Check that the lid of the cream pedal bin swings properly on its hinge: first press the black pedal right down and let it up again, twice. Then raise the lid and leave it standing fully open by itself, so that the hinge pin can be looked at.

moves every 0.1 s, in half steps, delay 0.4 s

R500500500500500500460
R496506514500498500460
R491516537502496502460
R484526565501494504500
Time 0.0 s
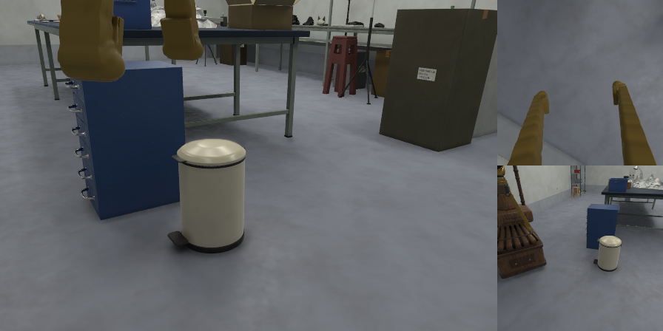C521 R479513335500600500522500598140

R479536586501490504460
R478542598502488502460
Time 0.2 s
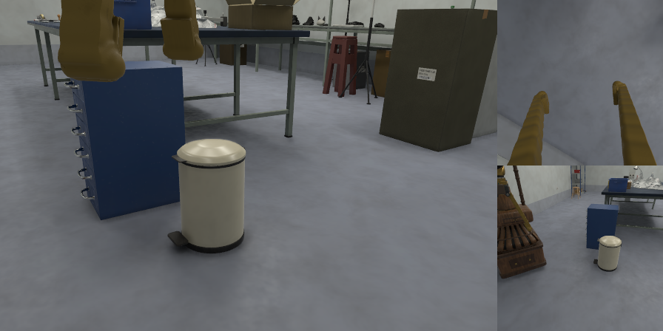C521 R479514336500600500522500598139

R477544602501488504460
R478544600503488504460
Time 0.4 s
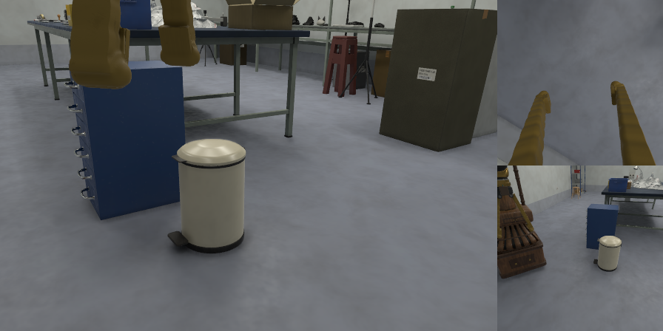C521 R477516343498600500520500598125

R476544598504488502460
R478542598504488500460
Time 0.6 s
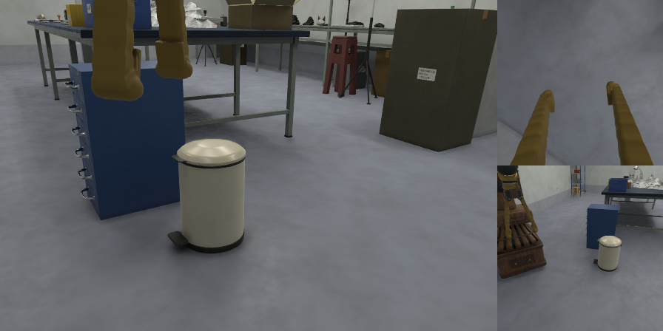C521 R474521353497600500515500599107

R478544600504488502460
R478546600502488500460
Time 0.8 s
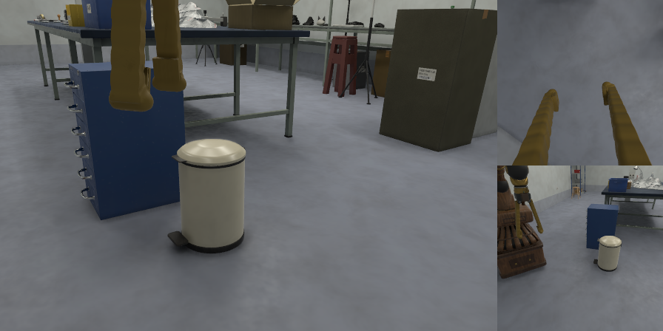C521 R472526364496600500510500599089

R476546598502488500460
R478546598504488500460
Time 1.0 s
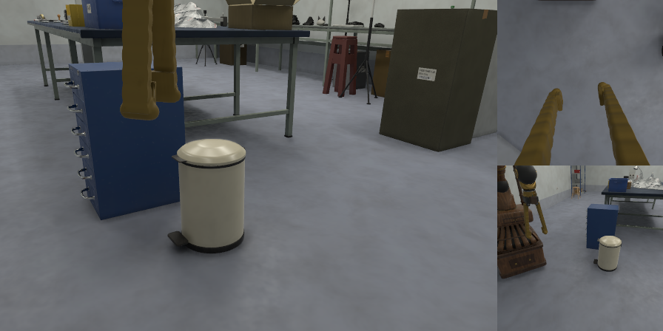C521 R469531375495600501506500600071

R478546598504490499460
R478546596502490498465
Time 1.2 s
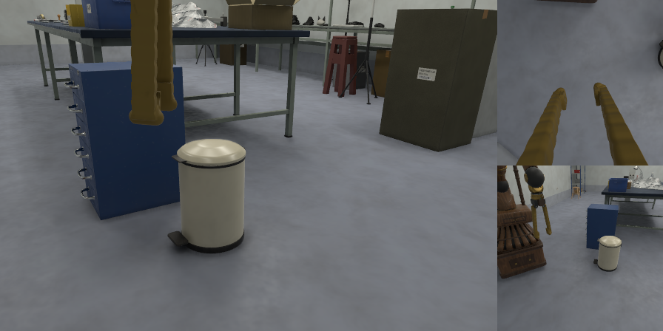C521 R467536386495600500501500600053

R478548596502488498500
R478550598504488497500
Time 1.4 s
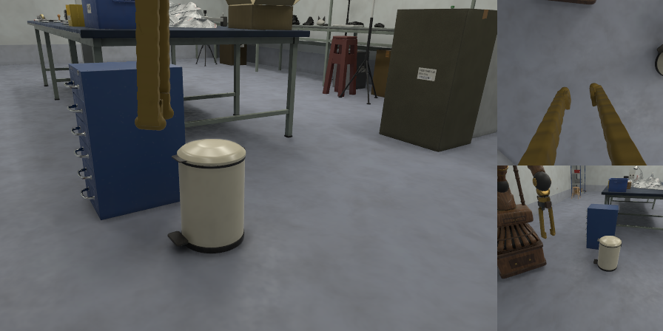C521 R465541397495600500497499600035

R478548598505488495500
R478550596502488496500
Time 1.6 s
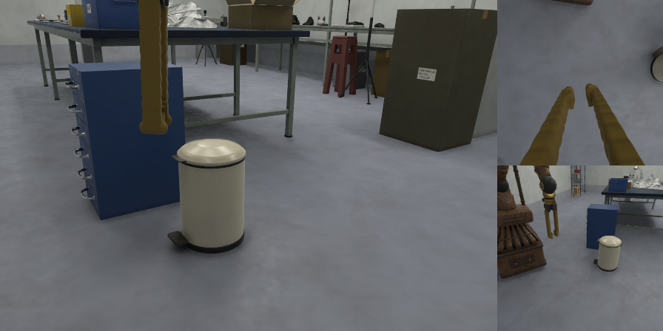C521 R462546407495600500493499600017

R478550596502488496500
R478550596505488495500
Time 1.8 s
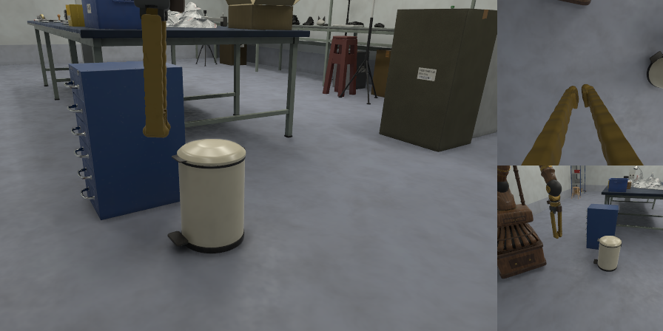C521 R460552418496600501488499599000

R478552596505490493500
R478552594505490493500
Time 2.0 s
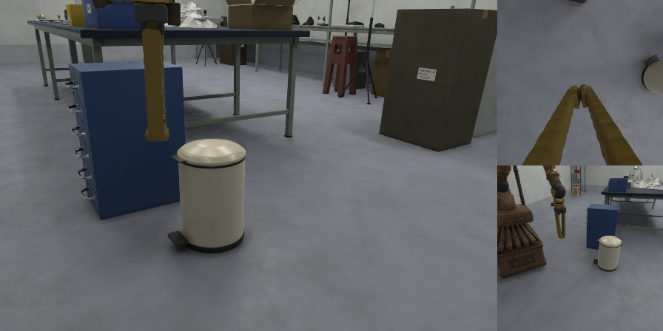C521 R457557428498600501484499599000

R478554594505490493500
R478554594505490491500
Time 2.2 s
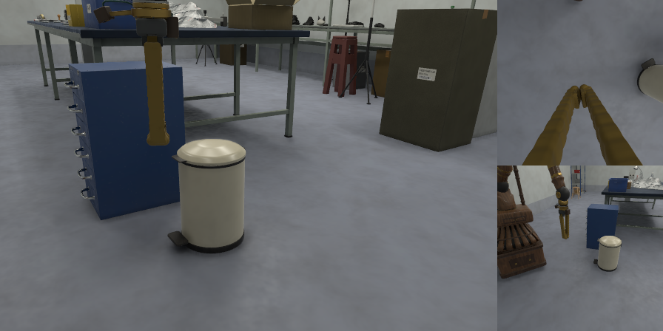C521 R454564442500600501478499598000

R478554594505488491500
R480554594505488491500
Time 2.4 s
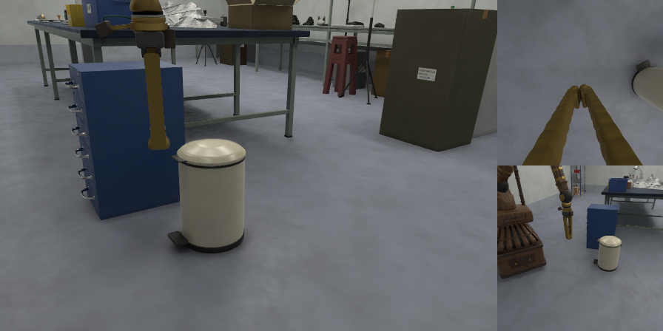C521 R453569449502600502475499597000

R480556592505490491500
R480558592507492489500
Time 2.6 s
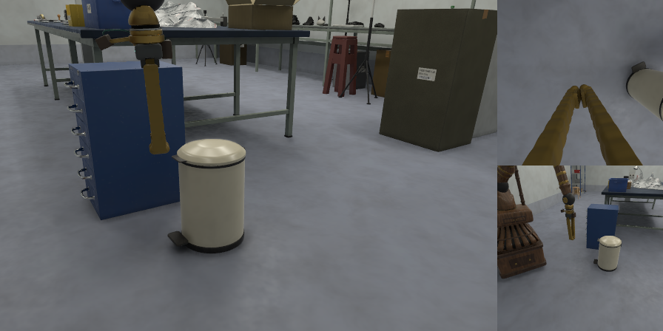C521 R450575460505600503472498596000

R480560592507492489500
R481560590506490487500
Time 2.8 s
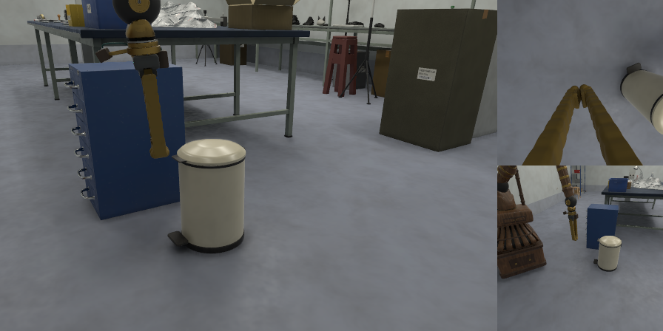C521 R448583472509599505466498594000

R480560592506490487500
R482558595506492487500
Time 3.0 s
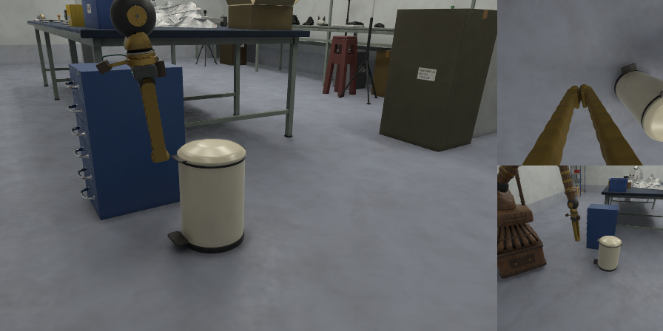C521 R446588480512599507464498593000

R482560595508492487500
R481566590508492485500
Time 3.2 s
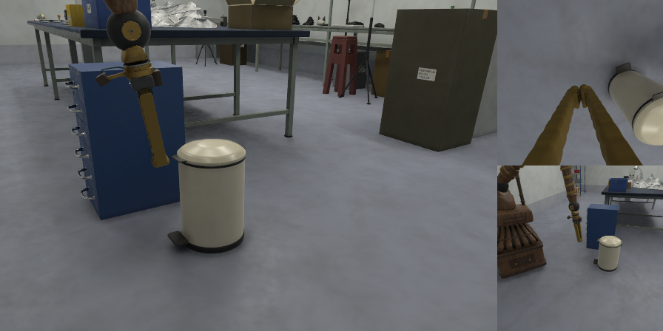C521 R443595489516598509460498592000

R481568586508492485500
R481570584510494485500
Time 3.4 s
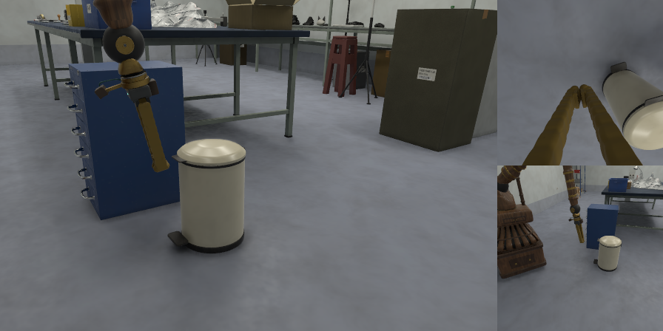C521 R442601499520597511458498591000

R484572583510494483500
R482576578510492483500
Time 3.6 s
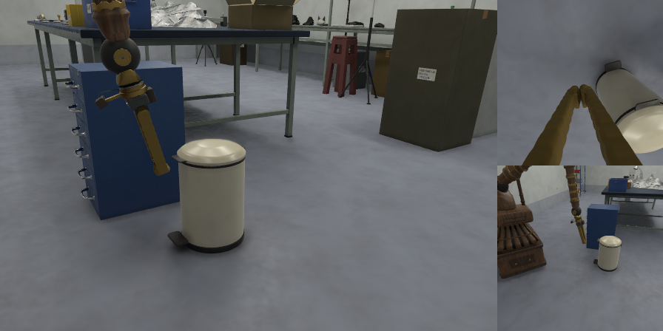C521 R439609509525596514455499589000

R482578576510492483500
R483582574512494483500
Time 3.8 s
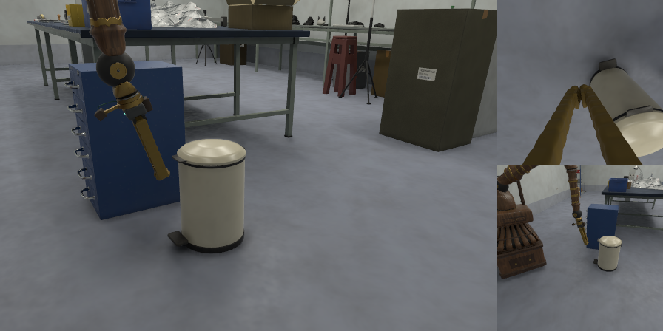C521 R437616518529594517453499588000

R485584571512494483500
R486588565512494483500
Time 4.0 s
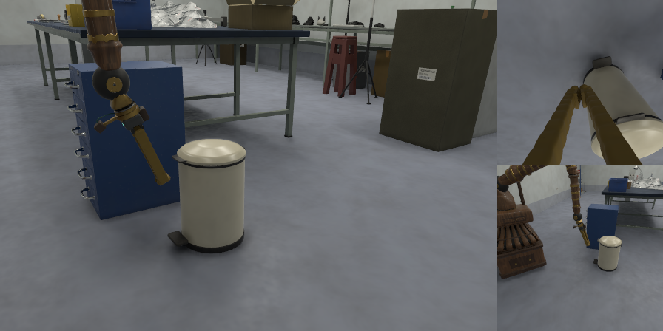C521 R436624527535592520450500587000

R486592561512494483500
R486598551510496485500
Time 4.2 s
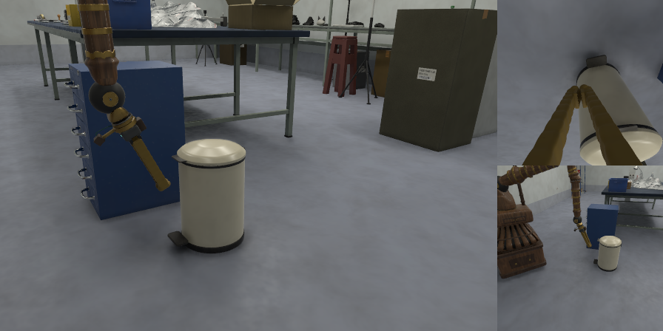C521 R434633535539589524449500586000

R489600543510496487500
R492594533507496491500
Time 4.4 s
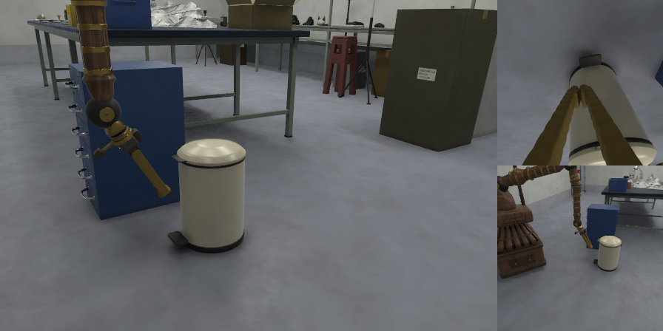C521 R432643542544585528447500585000

R493582521
R497562510
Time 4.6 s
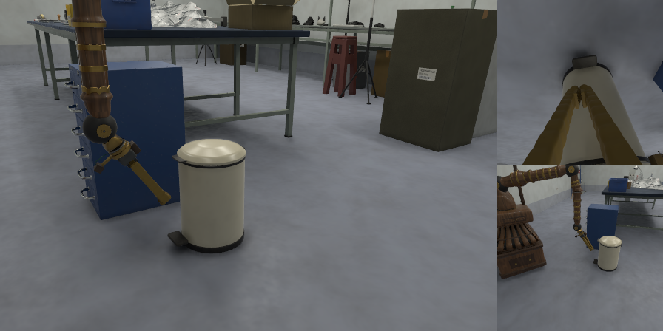C521 R431654548548582531446500584000

R500544504
R500526502502498498500
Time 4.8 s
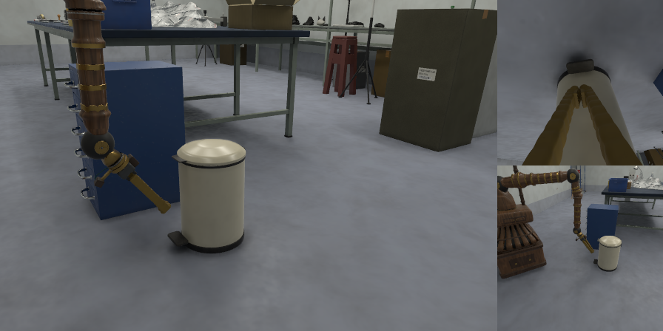C521 R430664552550580533445501583000

hold
hold
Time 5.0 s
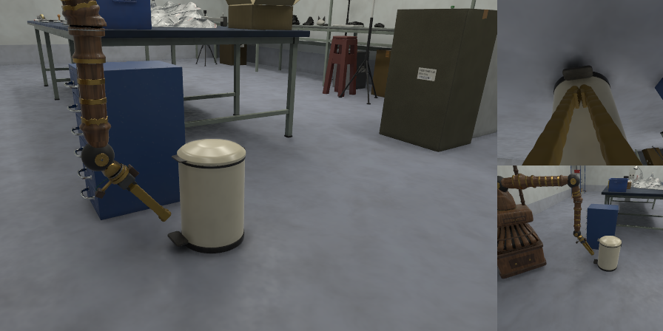C521 R429671553551579533445500583000

hold
hold
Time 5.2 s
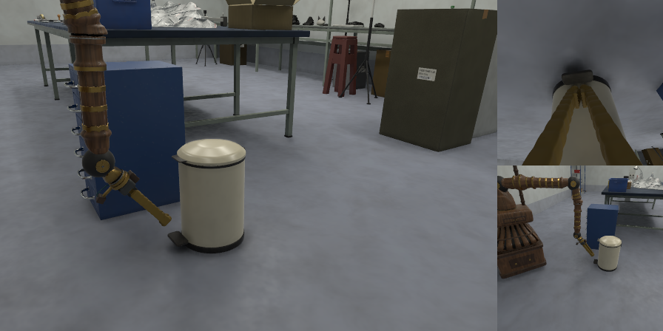C521 R429675553551579534444500583000

hold
R519516510
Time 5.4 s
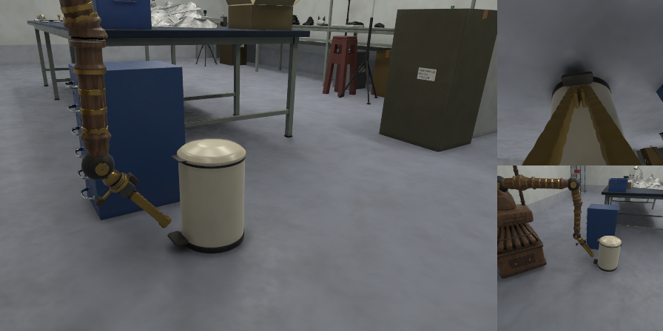C521 R429675553551579535444500583000

R536532521
R541546523
R536552521
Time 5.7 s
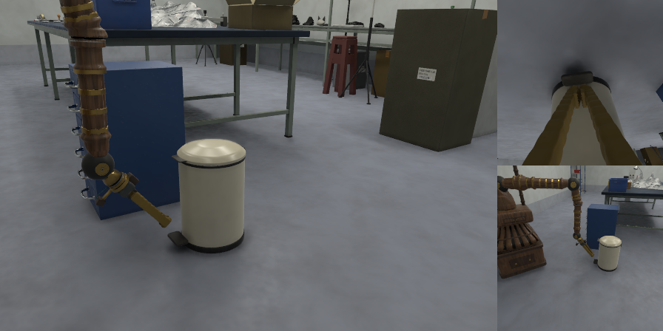C521 R429675553551579535444500583000

R525546513
R511534505
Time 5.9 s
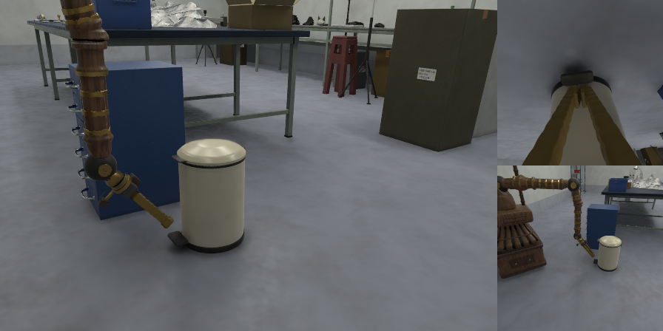C521 R433678555551579535444500583000

R504522502
R498518500
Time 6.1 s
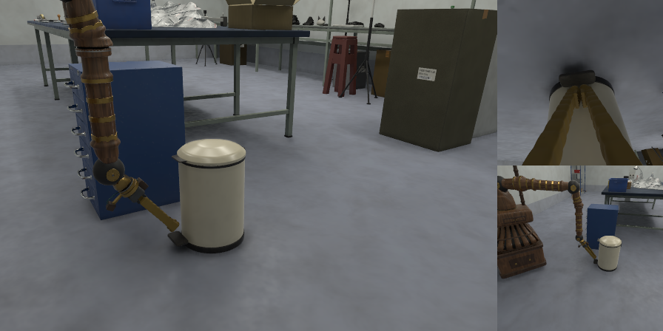C521 R437684558551579534444500583000

R498514500
R500512500
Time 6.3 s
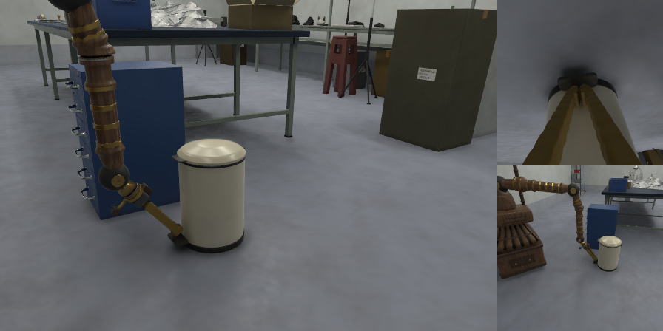C521 R439688559551579534444500583000

R500518500
R500522500
